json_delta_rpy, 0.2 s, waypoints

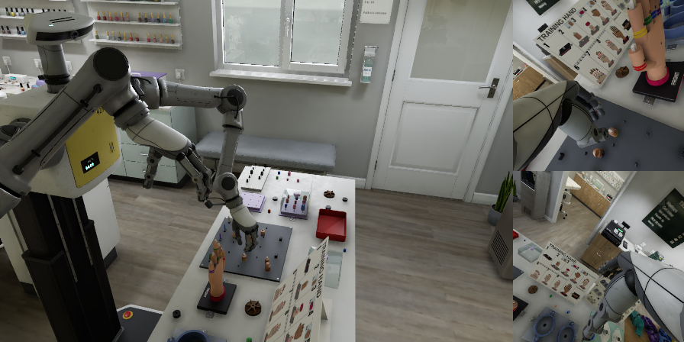R 514 -258 573, 0 0 -100, 100 0 0, 104, tips 9 -10 133, 25 112 135, 7 113 135, -11 113 131. L 535 150 78, 0 1 -100, -86 52 1, 24, tips 15 -30 134, 25 -71 135, 7 -70 136, -11 -43 71. Base. Camera 811 -812 951, -20 85 -49, 97 24 1

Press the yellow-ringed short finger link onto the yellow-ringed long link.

{"right": {"position": {"x": 0.1, "y": -0.1, "z": 0.0}}, "left": {"position": {"x": 1.2, "y": 6.7, "z": -9.2}, "rotation": {"roll": -0.5, "pitch": -0.1, "yaw": -1.1}, "thumb": {"thumb_x": -0.5, "thumb_y": -0.2, "thumb_z": -0.1}, "index": {"index_x": 0.0, "index_y": -0.6, "index_z": 0.0}, "middle": {"middle_x": 0.0, "middle_y": -0.5, "middle_z": 0.0}, "ring": {"ring_x": 0.0, "ring_y": 0.1, "ring_z": 0.0}}}
